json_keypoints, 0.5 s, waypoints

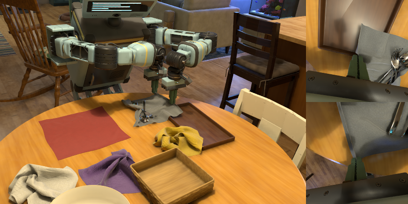R 326 146 35, 1 0 -100, -1 -100 0, 2. L 489 148 52, 0 -1 -100, -1 -100 1, 2. Base. Camera 1531 -611 717, -75 47 -47, 51 86 5
{"right": {"points": [325.1, 145.5, 155.4, 326.3, 156.6, 35.5, 326.1, 134.9, 35.4]}, "left": {"points": [489.6, 148.2, 171.7, 489.3, 136.7, 51.7, 489.4, 158.6, 51.6]}, "base": [0.0, 0.0, 0.000]}

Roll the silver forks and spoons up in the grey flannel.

{"right": {"points": [322.8, 149.0, 140.8, 323.4, 160.6, 20.8, 323.4, 137.7, 20.8]}, "left": {"points": [492.2, 155.0, 166.7, 492.3, 142.8, 46.8, 492.4, 165.9, 46.7]}, "base": [0.0, 0.2, 0.000]}
